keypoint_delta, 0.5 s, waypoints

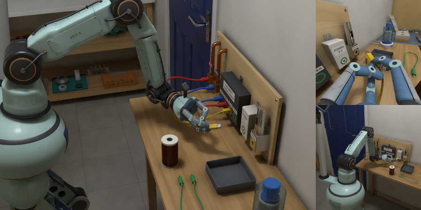R 149 803 1154, 67 7 -74, -64 55 -54, 27, tips 0 26 111, 9 17 145, -10 17 146. Base. Camera 920, -2 53 85, 100 3 0

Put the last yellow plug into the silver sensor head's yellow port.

R526522418544520592569481566t500500500i497499499m503500499 B500500500
